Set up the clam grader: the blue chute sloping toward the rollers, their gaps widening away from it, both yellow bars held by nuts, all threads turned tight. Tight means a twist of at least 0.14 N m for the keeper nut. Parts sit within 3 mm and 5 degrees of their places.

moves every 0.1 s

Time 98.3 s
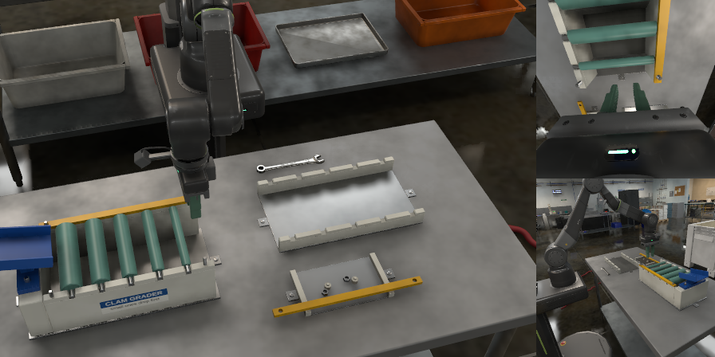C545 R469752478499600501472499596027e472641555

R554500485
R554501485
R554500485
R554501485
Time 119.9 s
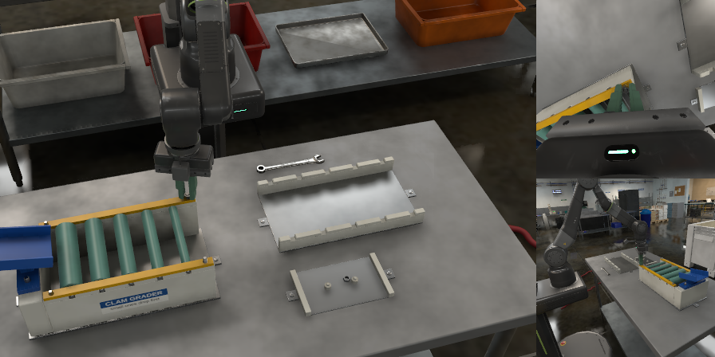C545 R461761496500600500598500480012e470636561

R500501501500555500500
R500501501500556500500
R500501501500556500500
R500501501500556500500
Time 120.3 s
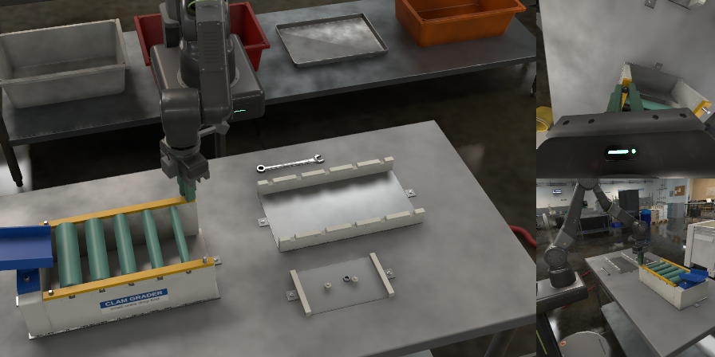C545 R461761496500600500553500415012e470636561

R500501501500556500500
R500501501500556500500
R500500501500556500500
R500500501500556500500
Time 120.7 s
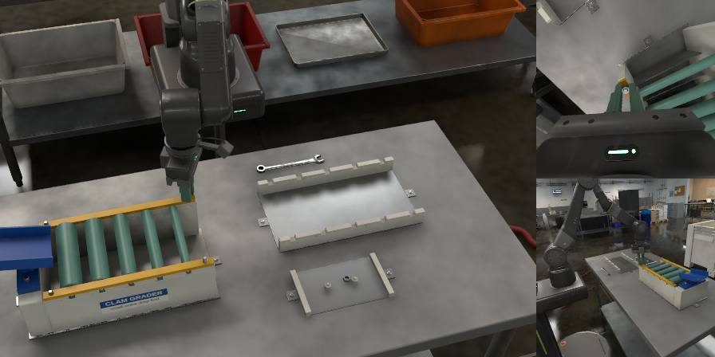C545 R461761496500600500475500403012e470636561

R500500501500556500500
R500500501500555500500
R500500501500555501500
R500500501500551501500
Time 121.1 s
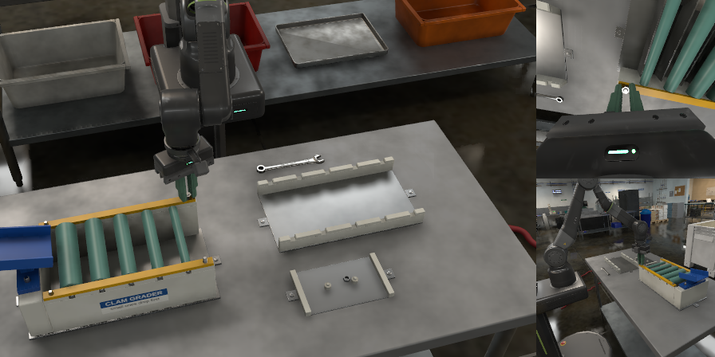C545 R461761496500600500413500452012e470636561

R500500501500533500500
hold
hold
hold
R500500501499500500510
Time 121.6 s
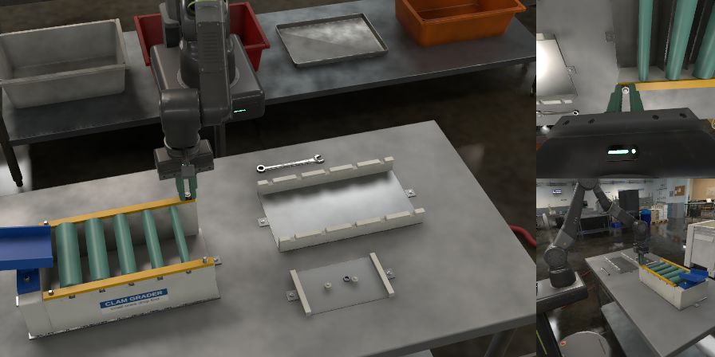C545 R461761496500600500405500469012e470636561

hold
hold
hold
hold
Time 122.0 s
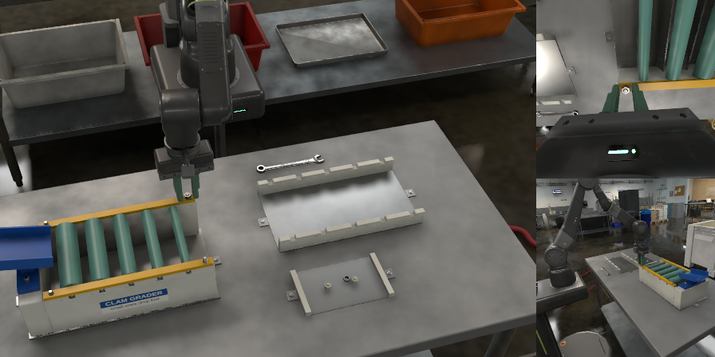C545 R461761496500600500405500469022e470636561

hold
R500499501500488500500
R500500501500466500500
R500500501500451500500
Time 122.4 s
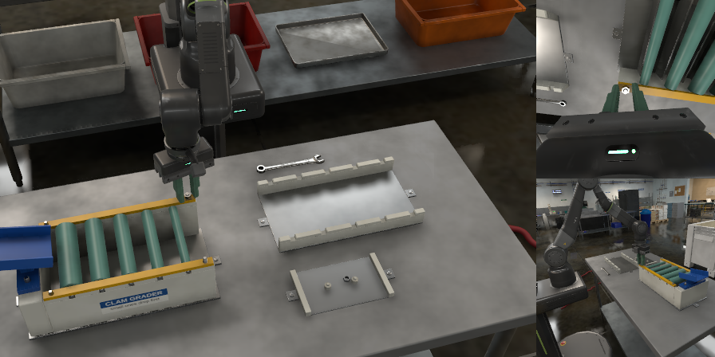C545 R461761496500600500419500441022e470636561

R500500501500446500500
R500500501500446500500
R500500501500446500500
R500500501500445500500
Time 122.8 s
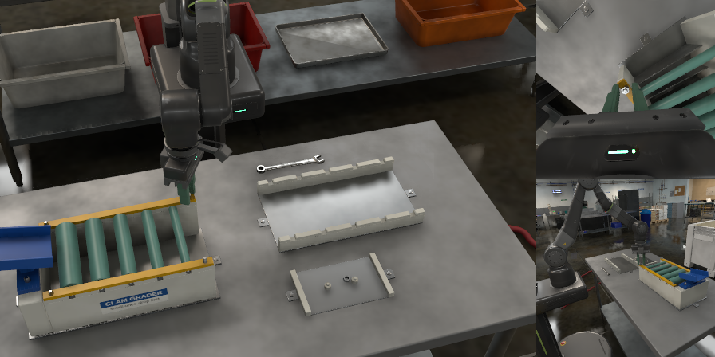C545 R461761496500600500486500401022e470637561

R500500502500445500500
R500499502500445500500
R500499501500446500500
R500499501500446500500
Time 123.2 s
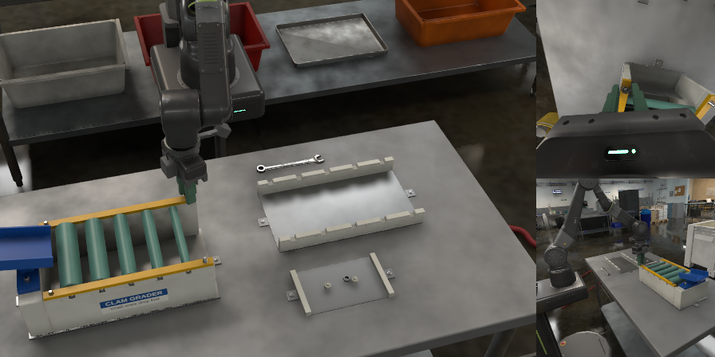C545 R461761496500600500562500421022e470637561

R500500501500445500500
R500499501500445500500
R500499501500446500500
R500499501500446500500
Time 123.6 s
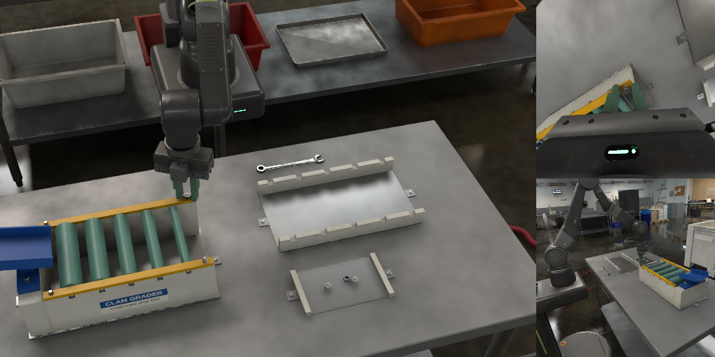C545 R461761496500600500600500490022e470637561

R500500501500445500500
R500500501500445500500
R500499501500446500500
R500499501500446500500
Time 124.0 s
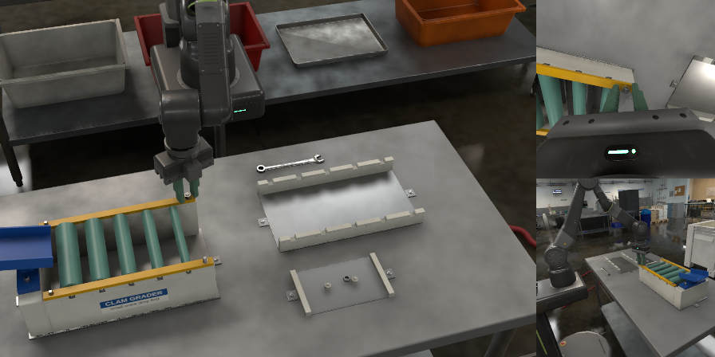C545 R461761496500600500576500565022e470637561

R500499501500445500500
R500500501500445500500
R501499501500446500500
R501499501500446500500
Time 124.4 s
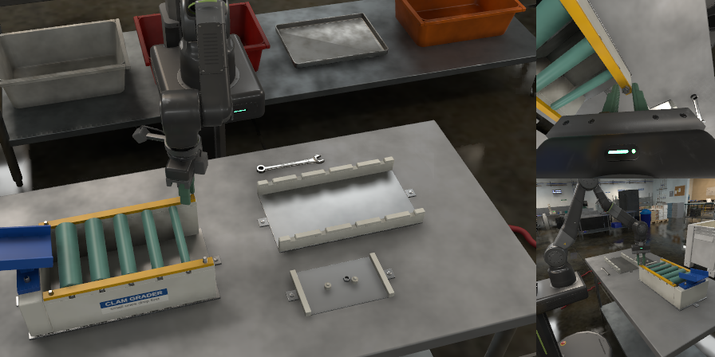C545 R461761496500600500506500600022e470637560

R500499501500445500500
R500500501500445500500
R500500501500446500500
R500499501500458500500
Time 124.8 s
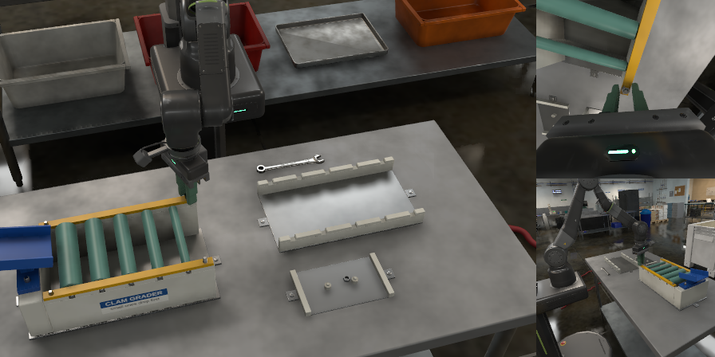C545 R461762496499600500433499575022e470637560

R500499501499479500500
R500499501499494500500
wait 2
R500499501500500500478
hold
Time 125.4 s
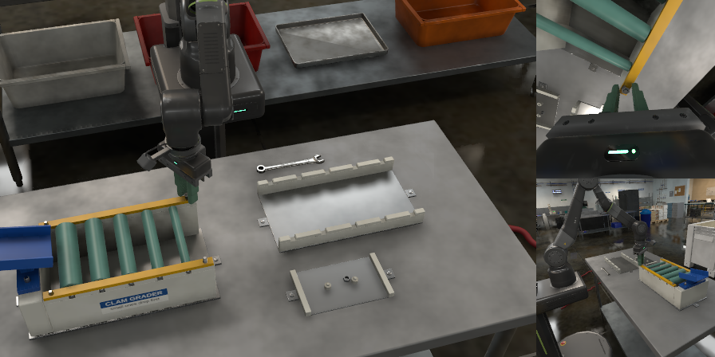C545 R461761496499600500426500567022e470637561

hold
hold
hold
hold
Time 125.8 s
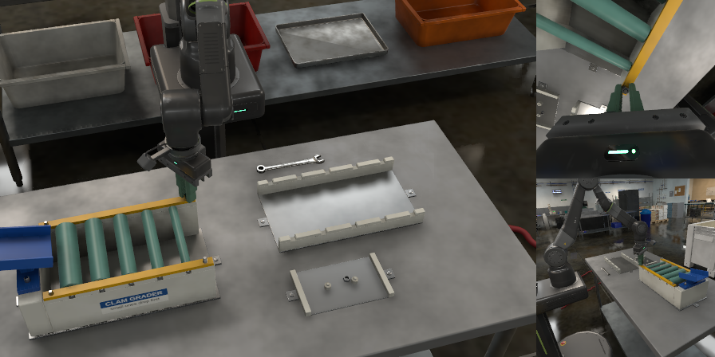C545 R461761496499600500426500567012e470637561

R500500501500512500500
R500500501500534500500
R500500501500549500500
R500500501500554500500
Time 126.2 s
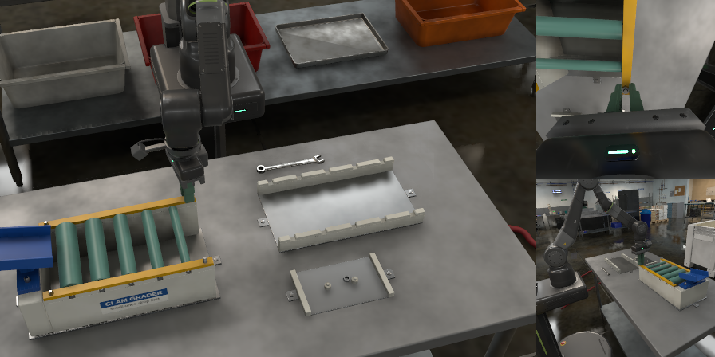C545 R461761496500600500469500595012e470637561

R500499501500554500500
R500499501500554500500
R500499501499555500500
R500499501500555500500
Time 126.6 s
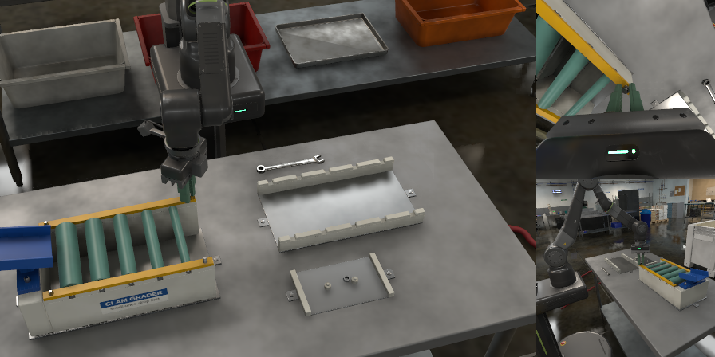C545 R461761496500600500547500588012e470637561

R500499501500555500500
R500499501500554500500
R500499501500554500500
R500499501500555500500
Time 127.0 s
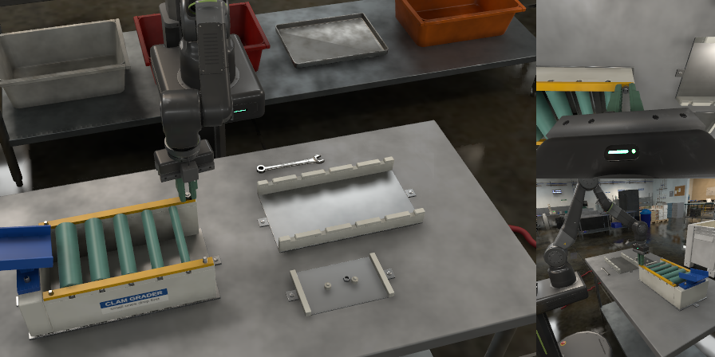C545 R461761496500600500596500528012e470637560

R500499501499555500500
R500499501499555500500
R500499501500554500500
R500499501500554500500
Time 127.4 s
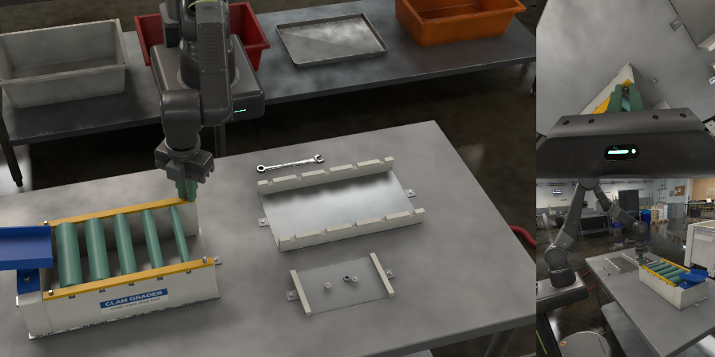C545 R461762496500600500587500450012e470637561

R500499501500555500500
R500499501500555500500
R500499501500554500500
R500499501500554500500
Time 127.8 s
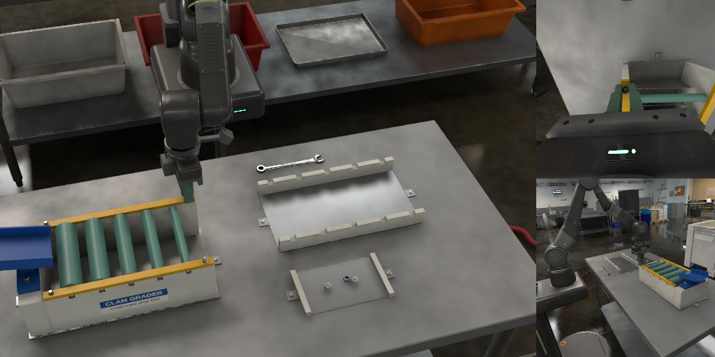C545 R461762496500600500524500403012e470637560

R500499501500555500500
R500499501500555500500
R500499501500555500500
R500499501500554500500
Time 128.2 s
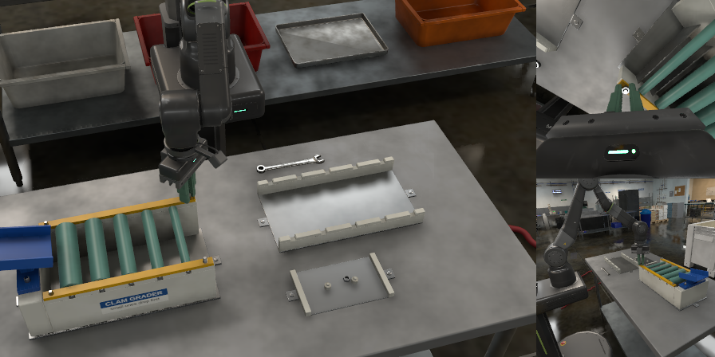C545 R461762496500600500455500411012e470637560

R500499501500554501500
R500499501500555501500
R500499501500543500500
R500499501499521500500
